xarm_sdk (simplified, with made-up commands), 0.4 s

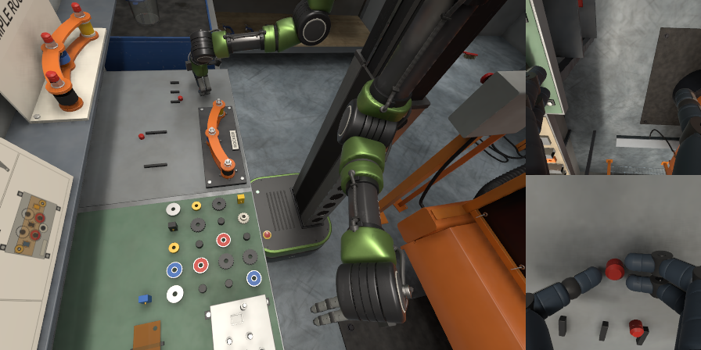R 413 -322 6, 0 -1 -100, -28 96 -1, 21, tips 0 -19 130, 12 19 131, -12 19 131. L 161 540 131, 3 8 -100, -100 7 -2, 126, tips 0 75 145, 12 -74 147, -12 -74 147. Base. Camera 419 519 702, -21 -49 -84, -97 20 12
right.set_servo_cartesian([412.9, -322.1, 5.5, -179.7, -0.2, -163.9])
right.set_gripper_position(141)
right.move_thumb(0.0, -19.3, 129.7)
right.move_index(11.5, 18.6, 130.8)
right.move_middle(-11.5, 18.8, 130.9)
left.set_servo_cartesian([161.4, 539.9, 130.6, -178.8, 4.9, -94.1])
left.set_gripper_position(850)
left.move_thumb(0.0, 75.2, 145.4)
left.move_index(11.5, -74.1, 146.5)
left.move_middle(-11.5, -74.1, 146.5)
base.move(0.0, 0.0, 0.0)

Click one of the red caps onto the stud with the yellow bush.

right.set_servo_cartesian([413.2, -322.0, 1.7, -179.6, -0.1, -163.9])
right.set_gripper_position(35)
right.move_thumb(0.0, -10.9, 129.8)
right.move_index(11.5, 10.6, 130.8)
right.move_middle(-11.5, 10.9, 130.9)
left.set_servo_cartesian([161.1, 540.1, 130.6, -178.8, 4.8, -94.1])
base.move(-0.1, -0.1, 0.0)
